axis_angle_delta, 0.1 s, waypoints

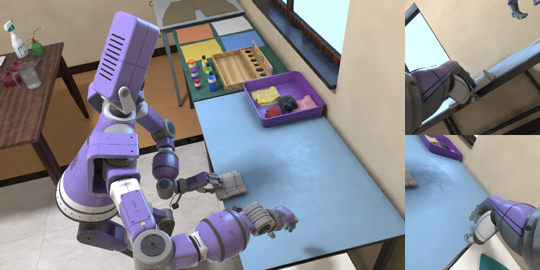R 506 -363 896, 3 1 -100, 87 50 3, 37, tips 15 21 124, 21 73 125, 4 73 125, -13 73 122. L 369 -29 763, 74 -1 -67, -67 1 -74, 14, tips 16 -33 124, 21 -61 126, 4 -61 126, -12 -60 122. Base. Camera 274 -946 1876, 6 75 -66, 97 -19 -13

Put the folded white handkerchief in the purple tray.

right position: 0.0 -0.1 -0.1; rotation: -0.30 -0.59 -0.75 0.7; thumb: 0.0 0.0 0.0; index: 0.0 -0.1 0.0; middle: 0.0 0.0 0.0; ring: 0.0 -0.1 0.0
left position: -0.1 0.0 0.2; rotation: 0.06 1.00 0.00 3.2; gripper: 0.8; thumb: -0.1 -0.3 0.0; index: 0.0 0.3 0.0; middle: 0.0 0.3 0.0; ring: 0.0 0.3 0.0
base: 0.0 0.0 0.0
